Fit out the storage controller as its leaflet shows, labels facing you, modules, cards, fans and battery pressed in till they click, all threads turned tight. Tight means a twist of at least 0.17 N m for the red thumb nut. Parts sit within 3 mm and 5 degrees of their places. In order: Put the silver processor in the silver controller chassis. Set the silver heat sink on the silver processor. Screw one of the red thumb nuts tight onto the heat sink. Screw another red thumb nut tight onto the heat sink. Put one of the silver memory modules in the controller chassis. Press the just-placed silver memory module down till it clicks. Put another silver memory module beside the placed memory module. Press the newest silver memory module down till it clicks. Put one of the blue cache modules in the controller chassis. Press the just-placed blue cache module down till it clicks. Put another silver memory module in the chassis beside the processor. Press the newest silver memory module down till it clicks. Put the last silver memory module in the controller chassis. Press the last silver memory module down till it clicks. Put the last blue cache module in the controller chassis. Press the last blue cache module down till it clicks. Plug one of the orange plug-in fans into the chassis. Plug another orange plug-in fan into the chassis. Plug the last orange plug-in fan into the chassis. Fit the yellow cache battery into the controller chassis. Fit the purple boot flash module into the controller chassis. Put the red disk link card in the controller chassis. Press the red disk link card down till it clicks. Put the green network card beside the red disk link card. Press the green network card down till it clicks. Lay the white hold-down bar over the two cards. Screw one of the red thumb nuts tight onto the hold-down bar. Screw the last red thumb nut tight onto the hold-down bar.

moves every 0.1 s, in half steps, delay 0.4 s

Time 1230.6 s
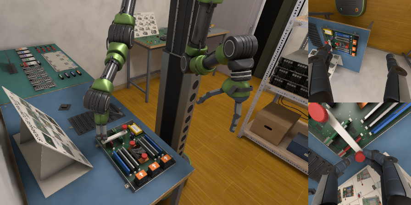C534 R448651403499600497498497400016t500482645i512516645m488516647e463560465 L557598383469595505565525428126t500575646i512426647m488426646e548585465

R502498501499652494500
R502498501497652493500
R500498500497652493500
R500498500497652493500
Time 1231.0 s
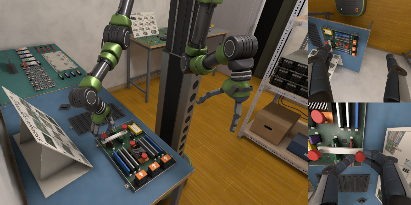C534 R448651403498600498425497434017t500482645i512516645m488516647e457562469 L557598383469595505565525428126t500575646i512426647m488426646e548585465

R500498500496654495500
R500498500496652495500
R499498502496650495500
R499498502496646495500
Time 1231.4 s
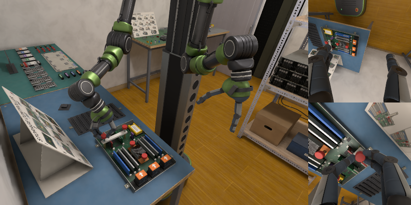C534 R448651403499600499401499512017t500482645i512516645m488516647e457572483 L557598383469595505565525428126t500575646i512426647m488426646e548585465

R500496500495610497500
R500496500494566498500
hold
R502496501497510501500t500507498i500498500m500495499
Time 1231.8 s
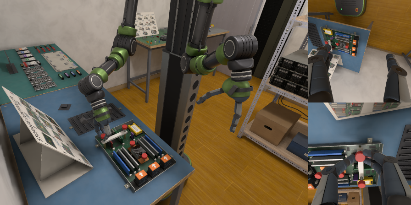C534 R448651402500600500442500581017t500482645i512516645m488516647e462580497 L557598382469595505565525428126t500575646i512426647m488426646e548585465

hold
Ri500497499
R501498503m500494498
Rt500504499i500498499m500496499
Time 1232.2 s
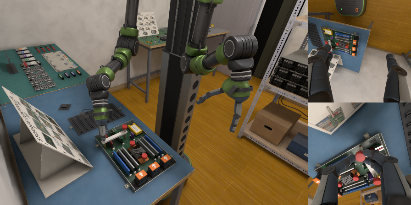C534 R448651402500600498477502597017t500483645i512516645m488516647e465582503 L556598382469595505565525428126t500575646i512426647m488426646e548585465

R501500503t500501500i500499500m500499500
Rt500499500i500501500m500501500
Rt500497500i500503500m500503500
Rt500496500i500504500m500504500
Ri500504500m500504500
Rm500504500
Ri500501500m500502499
R500498504500484500500
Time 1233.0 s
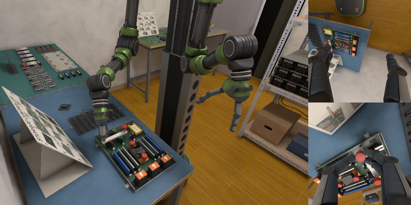C534 R448651402500600498477502597020t500481646i512518646m488518647e466582503 L557598383469595505565525428126t500575646i512426647m488426646e548585465

R500496504502444501500
R501496503501402503500t500499500
R502494501501372503500
R502494501499356502500m500499500
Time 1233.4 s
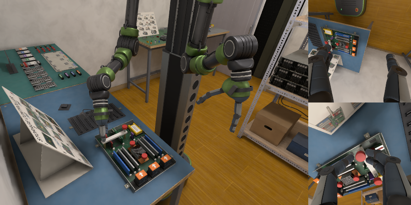C534 R448651402500600498477502597027t500478646i512522646m488522647e466582503 L557598382469595505565525428126t500575646i512426647m488426646e548585465

R502492501497350501500
R502492501498350499500
R503494502500350500500
R502494504502350501500
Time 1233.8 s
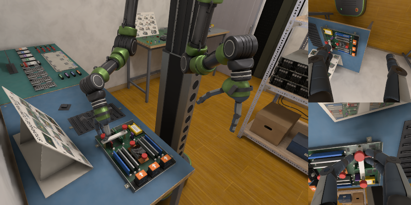C534 R448651403499600499432500573028t500477646i512522646m488522647e463580499 L557598383469595505565525428126t500575646i512426647m488426646e548585465

R502496504502350501500
R501494506502350501500
R501496506502350501500
R501496506502350501500
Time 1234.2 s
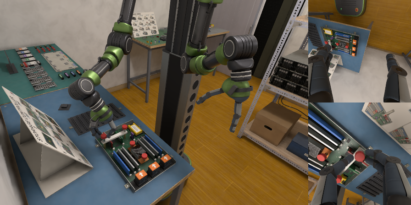C534 R448650403499600498400499498028t500477646i512522646m488521647e458573485 L556598382469595505565525428126t500575646i512426647m488426646e548585465

R501496506503350502500
R501496506502350504500
R501496506502348504500
R500496504502348504500
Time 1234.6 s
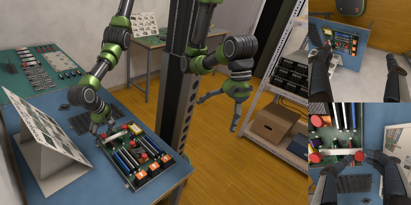C534 R448650403499600497434497425028t500477646i512522646m488521647e457563471 L557598382469595505565525428126t500575646i512426647m488426646e548585465

R498496503502350504500
R498498503501350506500
R498498503501350506500
R500498504501350506500
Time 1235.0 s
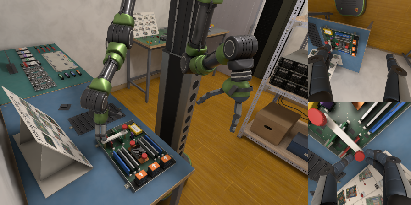C534 R448650403500600497512497401028t500477646i512522646m488521647e462560466 L557598382469595505565525428126t500575646i512426647m488426646e548585465

R500500504501350506500
R500502504500350504500
R498502503500350504500
R498502503498350506500t500506499i500496500m500495500
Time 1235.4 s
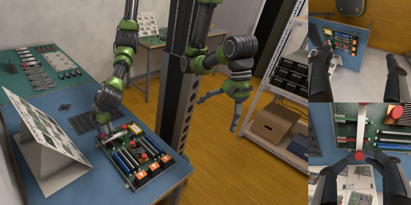C534 R448650402501600497582498442028t500477646i512522646m488521647e468568475 L557598383469595505565525428126t500575646i512426647m488426646e548585465

R499502502497352505500
R499502502497364505500t500506500i500496500m500495500
R497500501495406504500t500499500i500496500m500495500
R500500500496448502500t500499500i500496500m500495500
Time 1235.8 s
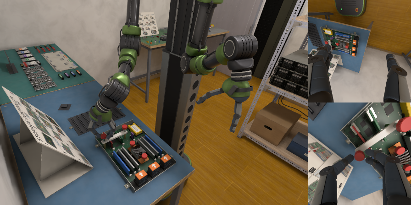C534 R448651402501600499598499522027t500477646i512522646m488521647e470577490 L557598383469595505565525428126t500575646i512426647m488426646e548585465

Rt500502499i500501500m500499499
Rt500509497i500496498m500496498
Rt500514495i500492497m500491496
Rt500517493i500487495m500487495
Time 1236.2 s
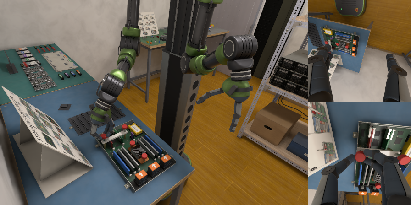C534 R448651402500600498562501578020t500481646i512518646m488516647e469581501 L556598383469595505565525428126t500575646i512426647m488426646e548585465

Rt500512496i500490497m500490497
R500498504500528500500t500509497i500491497m500491497
R498500506501570498500
R498500506499610497500
